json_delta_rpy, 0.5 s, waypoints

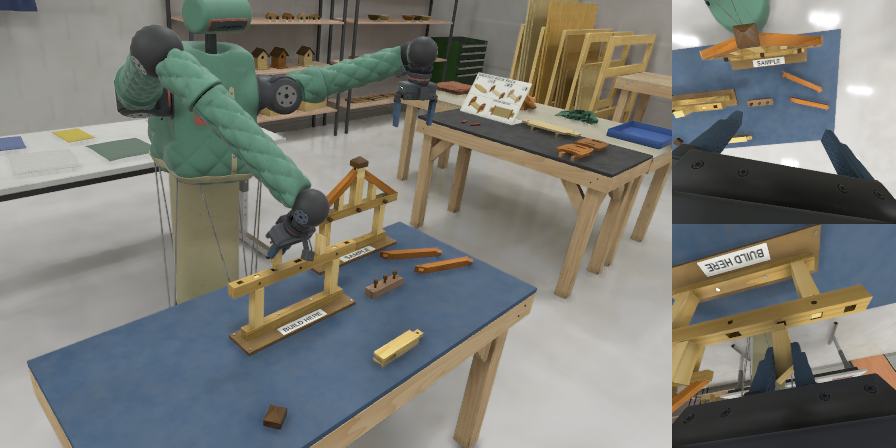R 759 24 991, -54 -19 -82, 33 -94 0, 21. L 530 531 1252, 0 0 -100, 0 100 0, 110. Base. Camera 1867 -349 1651, -81 39 -44, 40 91 8

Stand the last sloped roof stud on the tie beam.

{"right": {"position": {"x": -0.2, "y": -2.8, "z": -5.8}, "rotation": {"roll": 0.0, "pitch": 1.1, "yaw": -0.5}, "grip": 0.00}, "left": {"position": {"x": -0.1, "y": -0.4, "z": 0.1}}}
